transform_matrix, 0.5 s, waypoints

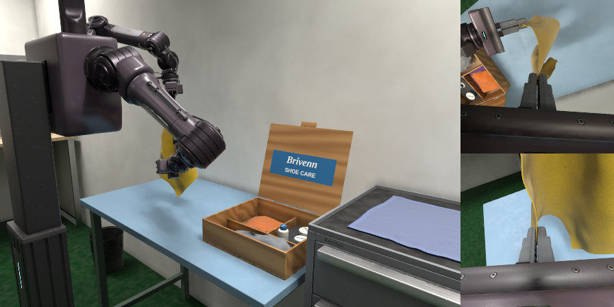R 360 20 184, 24 88 -41, 95 -30 -10, 2. L 440 52 403, -1 -12 -99, 54 83 -11, 2. Base. Camera -363 -1035 523, 71 68 -21, 69 -72 0
right matrix: 0.211 0.949 0.235 0.360 0.366 -0.300 0.881 0.020 0.906 -0.100 -0.411 0.184; gripper: 0.002
left matrix: -0.839 0.544 -0.007 0.440 0.541 0.832 -0.123 0.052 -0.061 -0.107 -0.992 0.403; gripper: 0.002
base: 0.000 0.000 0.000

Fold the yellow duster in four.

right matrix: 0.382 0.902 0.202 0.347 0.496 -0.384 0.779 0.007 0.780 -0.198 -0.594 0.197; gripper: 0.000
left matrix: -0.887 0.461 0.024 0.443 0.455 0.882 -0.121 0.055 -0.077 -0.097 -0.992 0.399; gripper: 0.000
